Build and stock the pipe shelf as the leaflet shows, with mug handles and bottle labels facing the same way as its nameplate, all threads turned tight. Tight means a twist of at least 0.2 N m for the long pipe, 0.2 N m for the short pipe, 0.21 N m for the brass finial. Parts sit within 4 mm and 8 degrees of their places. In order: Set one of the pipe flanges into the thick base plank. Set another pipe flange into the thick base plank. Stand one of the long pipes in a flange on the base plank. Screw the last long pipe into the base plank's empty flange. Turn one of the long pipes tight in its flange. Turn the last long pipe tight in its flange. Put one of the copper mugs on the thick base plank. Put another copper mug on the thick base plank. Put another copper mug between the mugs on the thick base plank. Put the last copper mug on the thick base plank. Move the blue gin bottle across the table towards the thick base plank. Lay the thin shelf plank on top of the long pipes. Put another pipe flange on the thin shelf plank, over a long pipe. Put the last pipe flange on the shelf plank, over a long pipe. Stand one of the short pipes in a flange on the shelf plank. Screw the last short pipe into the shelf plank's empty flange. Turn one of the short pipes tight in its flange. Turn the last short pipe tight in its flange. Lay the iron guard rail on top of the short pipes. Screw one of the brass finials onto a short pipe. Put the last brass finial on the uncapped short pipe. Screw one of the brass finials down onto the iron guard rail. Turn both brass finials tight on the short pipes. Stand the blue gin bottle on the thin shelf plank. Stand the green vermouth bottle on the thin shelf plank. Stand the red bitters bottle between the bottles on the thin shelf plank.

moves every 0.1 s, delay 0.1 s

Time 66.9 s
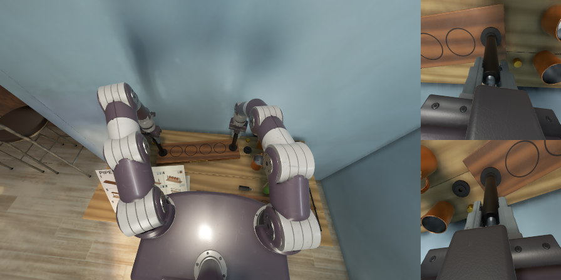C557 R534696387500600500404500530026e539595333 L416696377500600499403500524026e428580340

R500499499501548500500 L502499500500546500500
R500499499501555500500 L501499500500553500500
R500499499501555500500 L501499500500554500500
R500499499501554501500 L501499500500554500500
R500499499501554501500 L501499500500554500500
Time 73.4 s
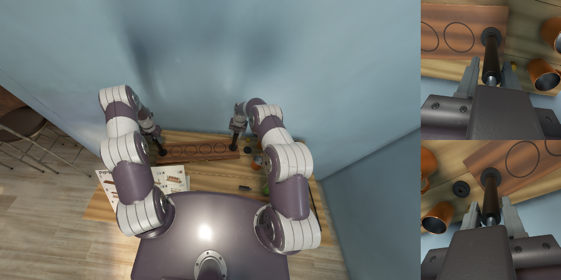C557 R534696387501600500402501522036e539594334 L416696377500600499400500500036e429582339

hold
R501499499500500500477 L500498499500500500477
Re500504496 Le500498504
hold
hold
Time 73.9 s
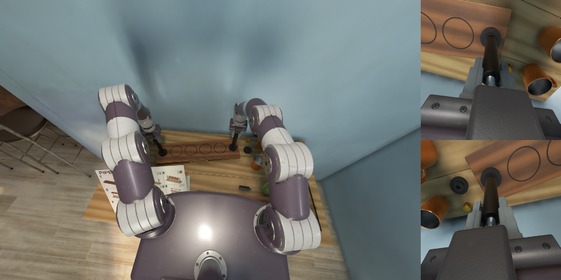C557 R534696387501600500401501516026e539595333 L416696377500600499400500494026e428581340

R500499499501503500500 L502499499500503501500
R500499499501521500500 L502499499500521500500
R500499499500542500500 L502499499500542500500
R500499499500554500500 L501499499500553500500
R500499498500557500500 L501499499500557500500
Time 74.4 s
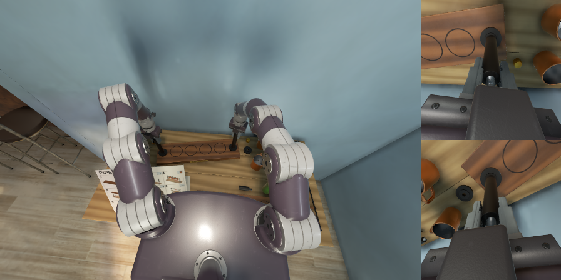C557 R534696387500600500415500553026e539595333 L416696377500600499406500533026e428581340

R500499498500557499500 L501499499500557500500
R500499499500557499500 L500499499500556500500
R500499499500557499500 L500499499500556500500
R500499498500557499500e500505499 L500499500500557500500e499501500
R500499498500556499500 L500499500500557500500
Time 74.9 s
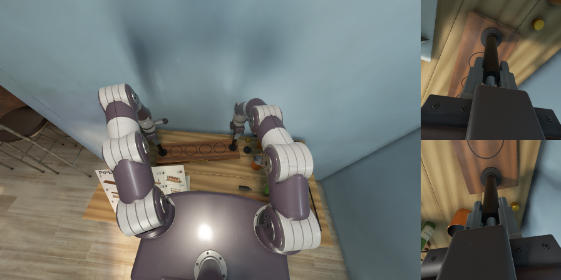C557 R534696387500600500502500600026e539595334 L416696377499600500480500598026e428581340

R500499499500557500500 L500499500500557500500
R500499499500557500500 L500499501500557500500
R500499499500556500500 L500499501500556500500
R500499499500556500500 L500499501500556500500
R500499499500557500500 L500499502500557500500
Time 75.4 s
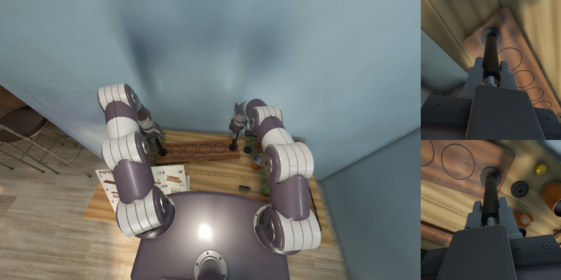C557 R534696388500600499587500550026e539596334 L416696377500600500574500567026e428581340

R500499499500556500500 L500499502500556500500
R500499499500557500500 L501499502500557500500
R500499499500557500500 L501499502500556500500
R500499499500556500500 L501499502500556500500
R500499499500557500500 L502499502500556500500
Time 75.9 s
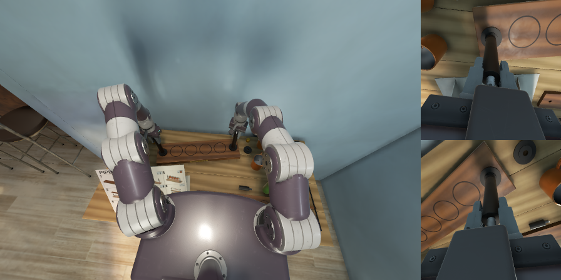C557 R534696388499600499588500452026e540596334 L416696377501600500596499472026e428581340

R500499499500557500500 L502499502500557500500
R500499499500556500500 L503499502500556500500
R500499499500556500500 L503499502500556500500
R500499499500556500500 L503499501500556500500
R500499499500557500500 L503499501500557500500
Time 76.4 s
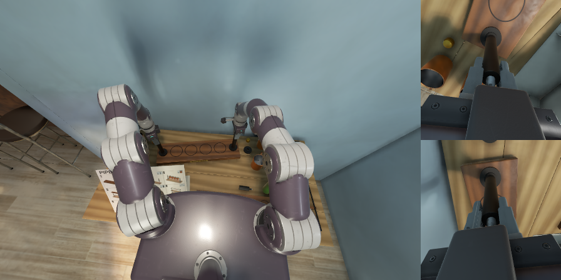C557 R534696388499600500504500400026e540595334 L416696377501600499526499403026e428581340

R500499499500557500500 L503499501500557500500
R500499499500556500500 L503499500500556500500
R500499499500556500500 L503499500500556500500
R500499499500554500500 L503499500500554500500
R500499499500536500500 L503498499500536500500
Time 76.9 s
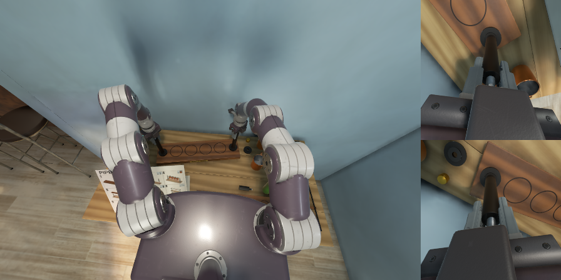C557 R534696388500600501417500445026e540595334 L415696377500600499430500428026e428582340

R500499499500515500500
hold
L503498499500500501500
hold
hold
R500499499500499500510 L503498499500499500510
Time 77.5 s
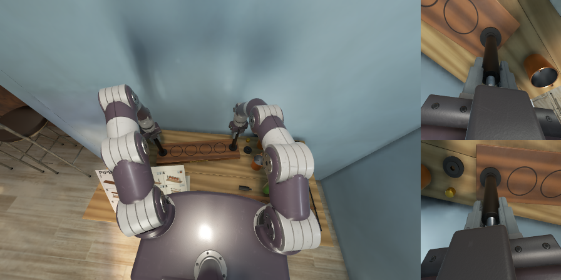C557 R534696387500600501406500465026e540595333 L416696377500600499416500446026e428582339

hold
hold
R501499498
R501499498500498500500 L500499499500498501500
R501499498500480500500 L500499499500480501500
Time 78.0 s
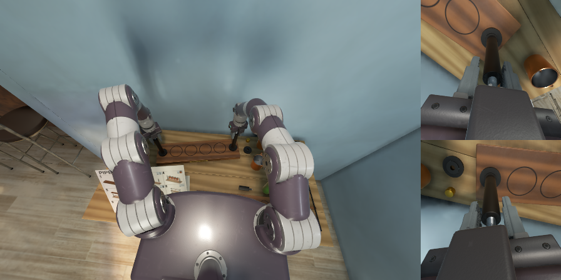C557 R534696387500600501407500464036e539595333 L416696377500600499417500445036e428582339

R501499499500458499500 L501499499500458500500
R501499499500446499500 L501499498500446500500
R501499499500443500500 L501499498500443501500
R501499498500444500500 L501499499500444501500
R501499499500444500500 L501499499500443500500
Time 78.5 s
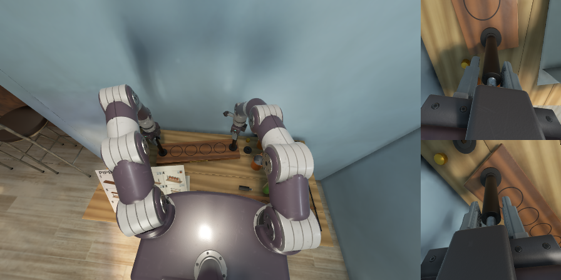C557 R534696387500600501462501408036e539594333 L416696377500600499483499402036e429582339

R500499499500444500500 L501499499500444500500
R500499499500443500500 L500499499500443501500
R501499498500444500500 L501498499500444501500
R501499498500444500500 L501498499500443500500
R501499499500444499500 L501499499500443500500
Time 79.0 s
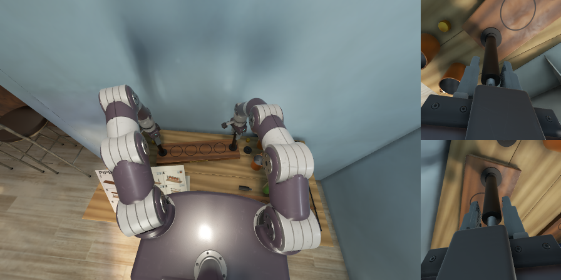C557 R534696387500600501559501419036e539594333 L416696377500600499575499434036e429582339

R501499499500444499500 L501499499500444501500
R501500499500443500500 L501499498500444501500
R501499499500444500500 L501499498500444500500
R501499498500444500500 L501499499500444500500
R500499498500444500500 L500499499500443500500
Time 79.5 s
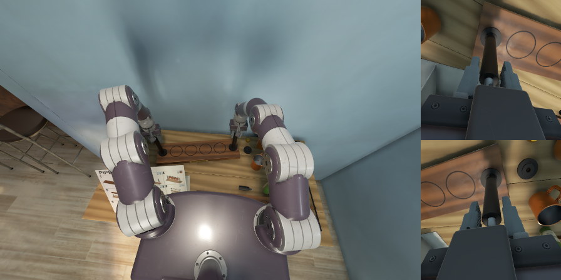C557 R534696387499600501600500508036e539594334 L416696377501600499595500531036e428582339

R500499499500444499500 L500499499501444501500
R501499499500444499500 L501498499501444501500
R501499499500443500500 L501498499500443500500
R501499499500444500500 L501498499500444500500
R501499499500443500500 L501499499500443500500
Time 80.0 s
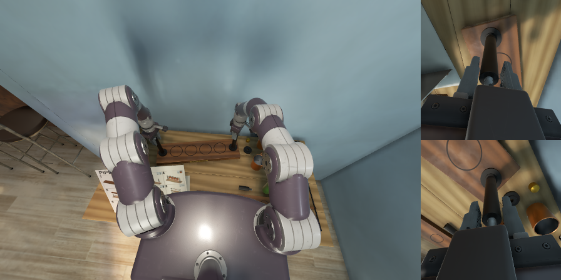C557 R534696387499600500544500590036e539594334 L416696377501600499523501597036e428582339

R501499498500444500500 L501499499500444501500
R501499498501444500500 L501499499500444501500
R501499499501444500500 L501499499501444501500
R501499499500443500500 L500499499501443501500
R501499499500444500500 L500499498500443500500
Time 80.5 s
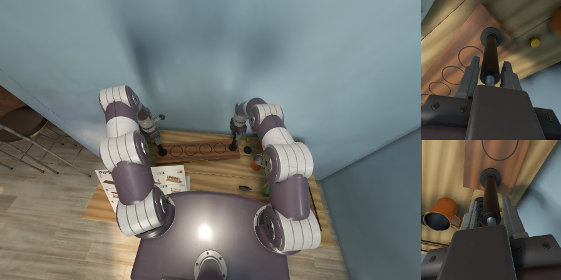C557 R534696387499600500447500584036e540594334 L416696377500600499429500570036e429582339

R500499499500443500500 L501498499500443500500
R500499499501447500500 L501499499500447501500
R501499499501465500500 L501499499500465501500
R501499498500486500500 L501499499500486500500
hold
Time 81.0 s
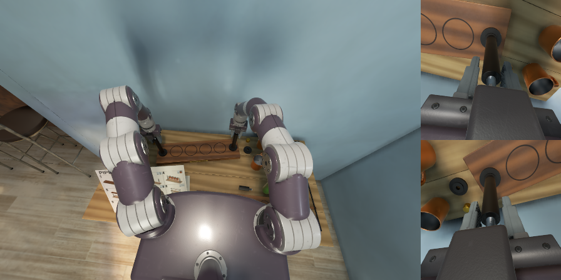C557 R534696387500600500401500517036e539594334 L416696377500600499400500494036e429582339

R501499499500500500477 L501499499500500500477
hold
hold
hold
R500499499501503500500 L502499498500503500500
R500499499501521500500 L502499498500521500500
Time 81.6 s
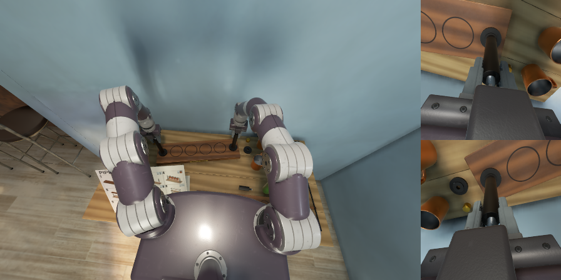C557 R534696387500600500401500516026e540594334 L416696377500600499400500493026e429582339

R500500499500542500500 L502499499500542500500
R500500499500554500500 L501499499500554500500
R500500499500557500500 L501499499500557500500
R500500499500556500500 L501499499500556499500
R500500499501556500500 L500499499500555499500
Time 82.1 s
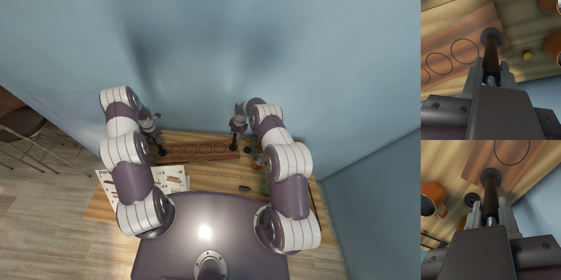C557 R534696387500600500436500577026e539594334 L416696377500600499420500561026e429582339

R500500499501557500500 L500499499500556499500
R500499499501557500500e501504498 L500499500500557499500e499502501
R500499499500556501500 L500499500500557499500
R500499499501557501500 L500499500500557499500
R500499499501556501500 L500499501499556499500
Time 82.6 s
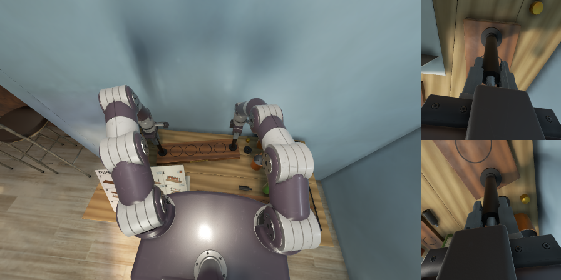C557 R534696388500600500533500594026e539595334 L416696377500600500510500599026e429582339

R500499499500556500500 L500499501499556499500
R500499499500556500500 L500499501500556499500
R500499499500557501500 L500499502500557500500
R500499499500556501500 L500499502500556500500
R500499499500557501500 L501499502500557499500
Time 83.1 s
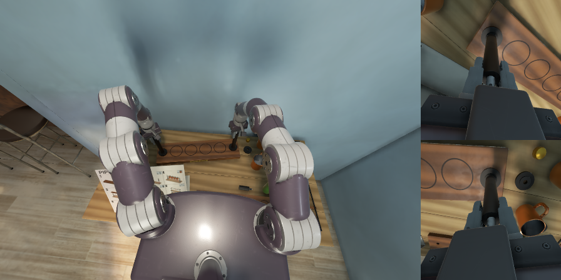C557 R534696388500600501598500521026e539594334 L416696377500600499590500543026e428582339

R500499499500557501500 L501499502500557499500
R499499499501556501500 L501499502500556499500
R499499499501557501500 L502499502500556499500
R499499499501556501500 L502499502500556499500
R499499499501557501500 L503499502500557499500
